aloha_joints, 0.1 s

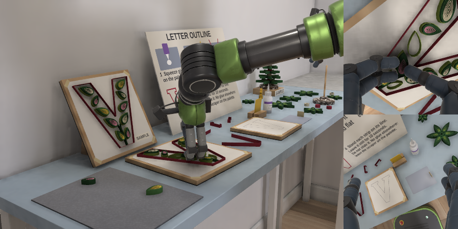R joints 13 -26 118 59 -63 66, 446 -188 205, 63 5 -78, -22 -95 -24, 126, tips 0 -75 146, 12 74 147, -12 74 147. L joints 30 -8 82 -127 61 -84, 428 306 25, 13 -14 -98, 83 -52 18, 7, tips 0 13 130, 12 -11 131, -12 -11 130. Torso joints 799. Base. Camera -153 919 330, 70 -67 -24, -69 -72 -1
[0.532, -0.145, 1.431, -2.208, 1.060, -1.467, 0.06, 0.000, 0.013, 0.130, 0.012, -0.011, 0.131, -0.012, -0.011, 0.130, 0.218, -0.450, 2.056, 1.036, -1.103, 1.157, 1.00, 0.000, -0.075, 0.146, 0.012, 0.074, 0.147, -0.012, 0.074, 0.147, 0.799, 0.000, 0.000, 0.000]

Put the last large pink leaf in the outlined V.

[0.512, -0.173, 1.446, -2.204, 0.999, -1.513, 0.00, 0.000, 0.011, 0.128, 0.012, -0.009, 0.130, -0.012, -0.010, 0.130, 0.219, -0.450, 2.056, 1.036, -1.103, 1.157, 1.00, 0.000, -0.075, 0.146, 0.012, 0.074, 0.147, -0.012, 0.074, 0.147, 0.799, 0.000, 0.000, 0.000]
